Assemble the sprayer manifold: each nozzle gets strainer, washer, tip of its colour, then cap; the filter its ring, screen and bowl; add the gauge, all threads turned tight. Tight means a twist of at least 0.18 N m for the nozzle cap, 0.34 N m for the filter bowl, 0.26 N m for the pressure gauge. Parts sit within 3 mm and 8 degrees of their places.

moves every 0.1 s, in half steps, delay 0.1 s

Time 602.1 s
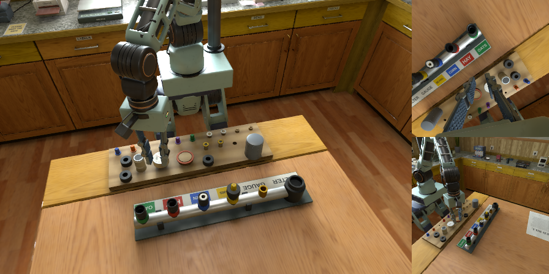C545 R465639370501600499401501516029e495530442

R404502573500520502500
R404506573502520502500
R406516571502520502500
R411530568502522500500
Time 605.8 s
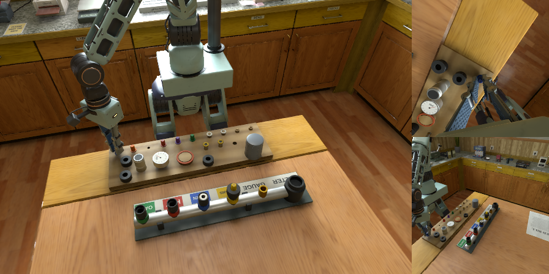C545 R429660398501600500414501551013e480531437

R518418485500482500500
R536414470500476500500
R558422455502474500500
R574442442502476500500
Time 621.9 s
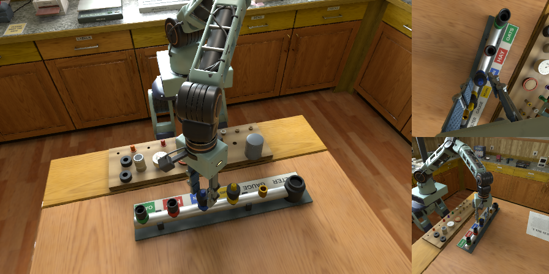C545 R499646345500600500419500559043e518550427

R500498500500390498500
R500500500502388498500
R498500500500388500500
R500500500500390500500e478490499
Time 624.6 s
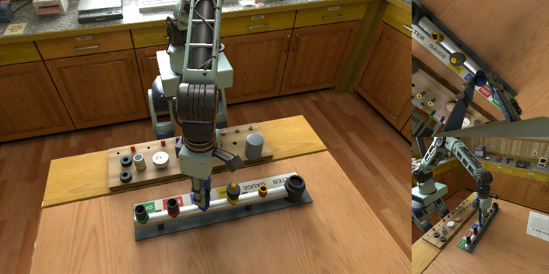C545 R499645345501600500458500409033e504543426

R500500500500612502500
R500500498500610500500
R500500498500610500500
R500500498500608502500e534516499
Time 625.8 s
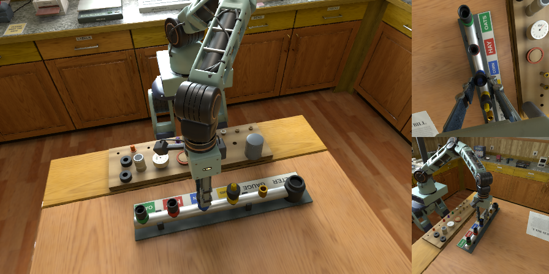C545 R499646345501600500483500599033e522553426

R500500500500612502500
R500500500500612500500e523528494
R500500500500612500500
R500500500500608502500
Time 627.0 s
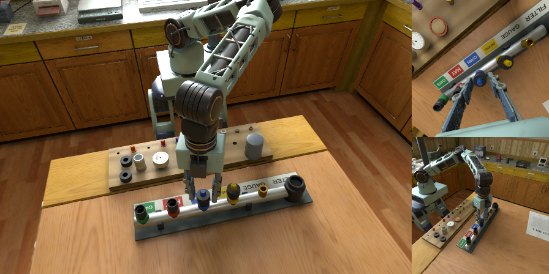C545 R499646345501600500599499487043e533566425

R500500500500470500500
R500500500500442500500
R500500500500416500500e488484502
R500500500500398500500
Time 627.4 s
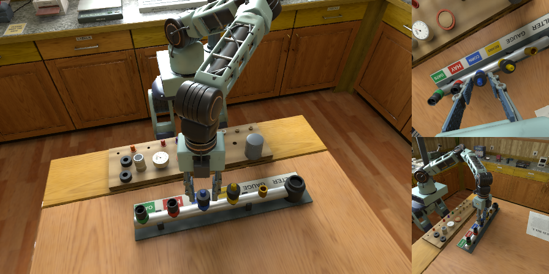C545 R499646345501600500600499509043e532564425

R498500500500392500500
R498500500500390500500
R500500500500392500500e482480503
R502498500500388500500
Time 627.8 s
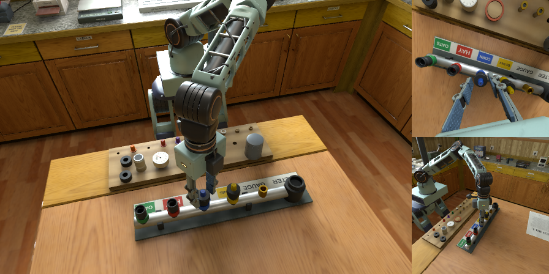C545 R499646345501600500563499578043e528558426

R500500500500392500500
R498498500500392500500
R500500500500392500500e478480501
R502500500500388500500
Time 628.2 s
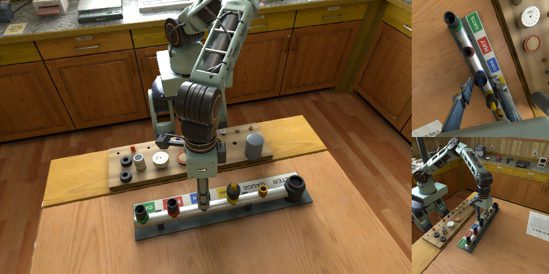C545 R499646345501600500484500599043e522553426

R500500502500392500500
R498500500500392500500
R498500500502392500500e475488498
R502500498500388500500
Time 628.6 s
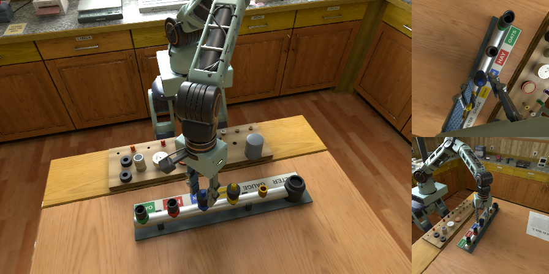C545 R499646345500600500416501554043e517549427

R502500500500390500500
R498498502500392500500
R498500500500392500500e473490498
R500500500502390500500
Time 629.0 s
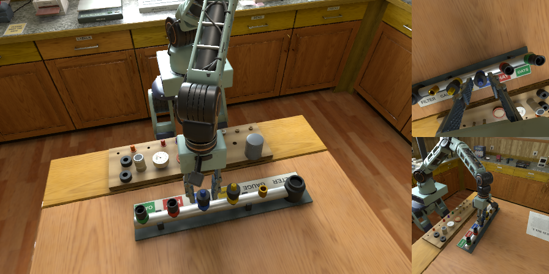C545 R499646345500600500404500473043e510546427

R502500500500390500500
R500500500500392498500
R500500500500390500500e473492498
R500500500500392500500
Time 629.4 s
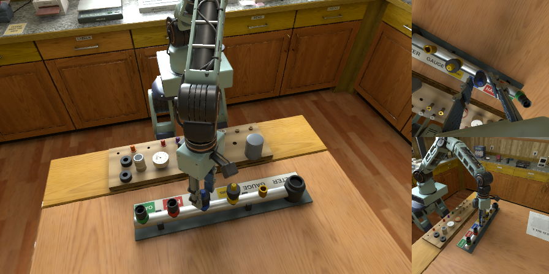C545 R499646345501600500455500411043e504543426

R500500500500398500500
R498498500500406500500
R500500500500430500500e488498498
R502500500500452500486
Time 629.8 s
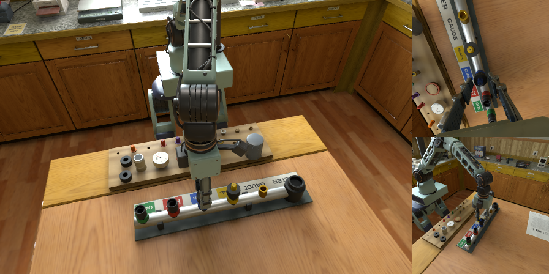C545 R499645345500600500531500405043e498542426

R502500500500476500500
R500500500
hold
hold
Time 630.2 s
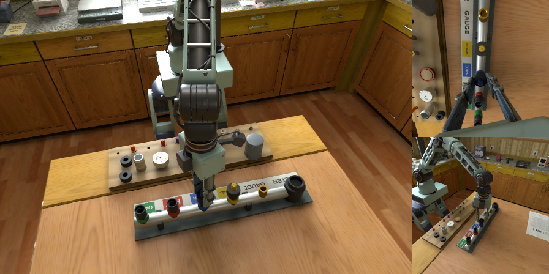C545 R499645345500600500552500414034e497542426

hold
R500500500500500500493
R500500500500500500504
hold
hold
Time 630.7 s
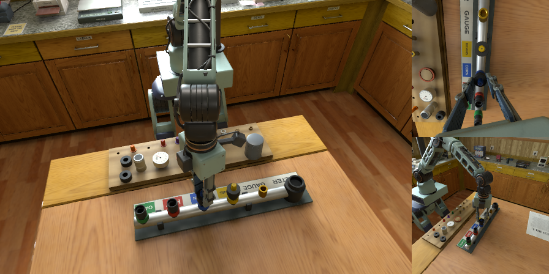C545 R499645345500600500551500414033e497542426

hold
hold
R500500500500530500500
R500500500500562500500
R500500500500584500500
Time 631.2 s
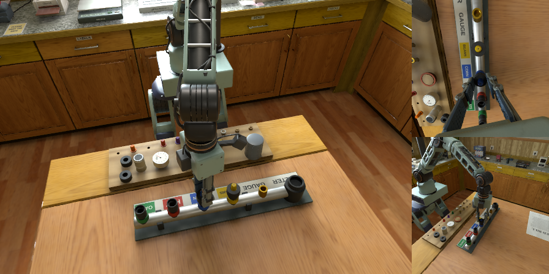C545 R499645345500600500537500407033e498542426

R500500500500600500500
R500500500500606500500e531508501
R500500500500610500500
R500500500500608500500
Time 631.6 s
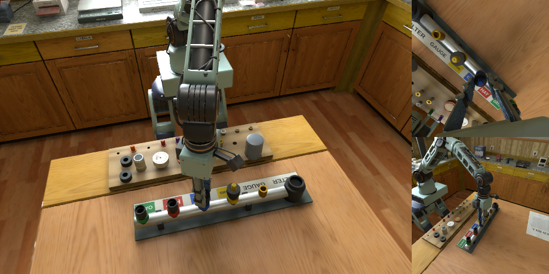C545 R499646345501600500463500407033e503543426

R500500500500612500500
R500500500500608502500e533512501
R500500500500608502500
R500500500500610502500
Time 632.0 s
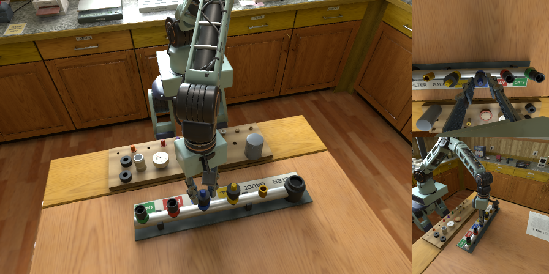C545 R499646345501600500406501466033e509545426

R500500500500608502500
R500500500500610502500e535518501
R500500500500608502500
R500500500500608502500
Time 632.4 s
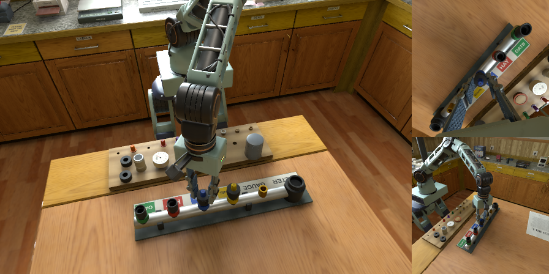C545 R499646345501600500411501546033e515548426

R500500500500610502500
R500500500500612502500e532524499
R500500500500610502500
R500500500500608502500
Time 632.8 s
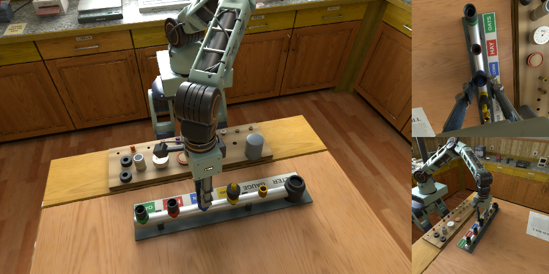C545 R499646345501600500475500597033e521552426

R500500500500608500500e526526496
R500500500500610500500
R500500500500606502500
R500500500500594500500
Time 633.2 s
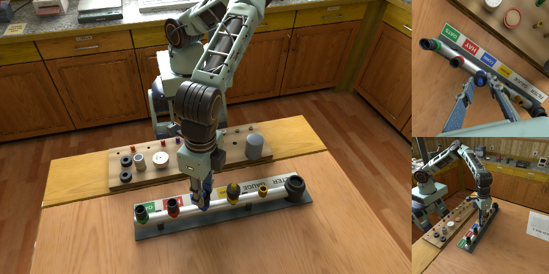C545 R499646345501600500555500584033e527558426

R500500500500576500500
R500500500500570500500e516520496
R500500500500500500500
hold
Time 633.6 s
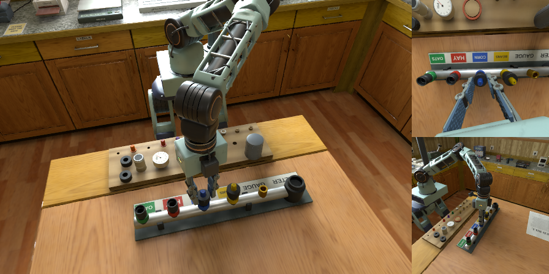C545 R499646345501600500589499545034e531562426

hold
hold
hold
R500500500500502500500
R500500500500518500500
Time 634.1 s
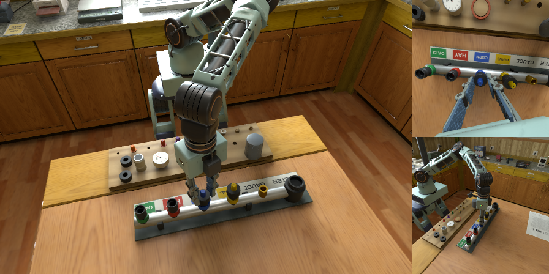C545 R499646345501600500583499556033e530561426

R500500500500534500500
R500500500500538500500
R500500500500532500500
R500500502500518502500
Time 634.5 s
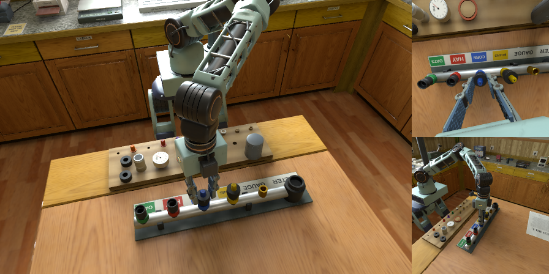C545 R499646345501600500593499536034e531562425

hold
R500500500500502500500
hold
R500500500500500500490
hold
